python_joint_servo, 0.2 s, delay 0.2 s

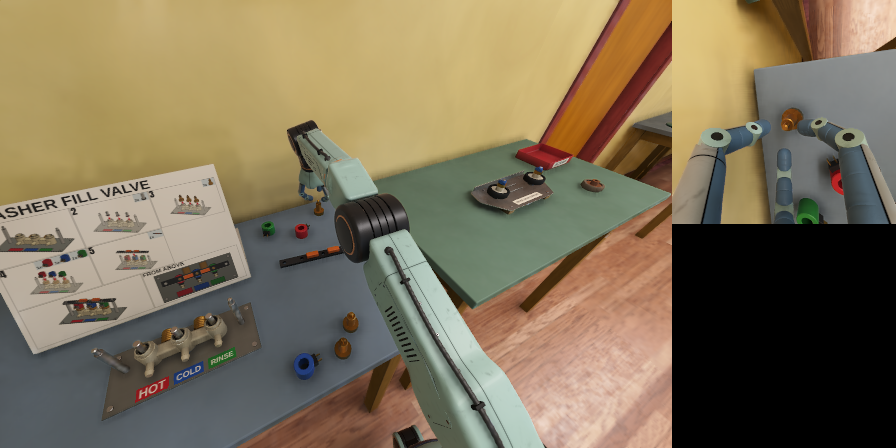R joints -4 55 28 -13 72 -144, 741 7 1024, 29 -18 -94, -82 46 -34, 36, tips 0 -26 147, 22 13 146, -22 13 147. Torso joints 260. Base. Camera 52 182 1516, 70 -25 -67, -33 -94 0
arm.servo_j([-0.076, 0.963, 0.493, -0.220, 1.255, -2.517])
arm.gripper.move(0.036)
arm.move_thumb(0.000, -0.026, 0.147)
arm.move_index(0.022, 0.013, 0.146)
arm.move_middle(-0.022, 0.013, 0.147)
torso.move(0.260)
base.move(0.000, 0.000, 0.000)

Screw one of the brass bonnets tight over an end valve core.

arm.servo_j([-0.076, 0.959, 0.522, -0.222, 1.230, -2.508])
arm.move_thumb(0.000, -0.027, 0.147)
